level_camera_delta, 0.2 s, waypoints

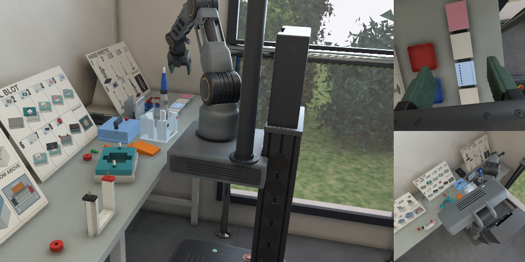R -62 418 1829, 11 86 49, 98 0 -22, 73. Base. Camera 605, 1 37 93, 100 -4 0

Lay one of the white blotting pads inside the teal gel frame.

R510545535501500500500 B500500500
